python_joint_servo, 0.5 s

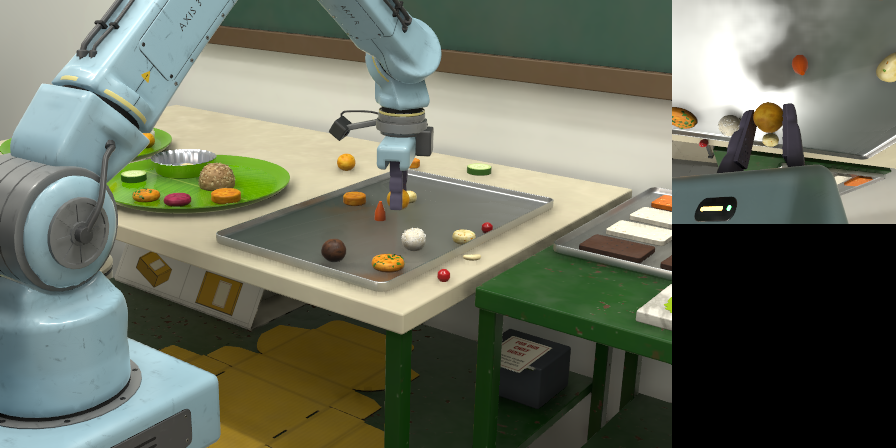R joints -2 42 -6 90 -10 57 42, 624 -15 52, 0 0 -100, 89 46 0, 31. Torso joints 402. Camera -417 -755 435, 73 60 -32, 63 -77 0
arm.servo_j([-0.040, 0.726, -0.105, 1.577, -0.166, 0.986, 0.727])
arm.gripper.move(0.031)
torso.move(0.402)

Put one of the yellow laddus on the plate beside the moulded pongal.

arm.servo_j([-0.123, 0.714, -0.113, 1.535, -0.185, 1.053, 0.785])
arm.gripper.move(0.030)
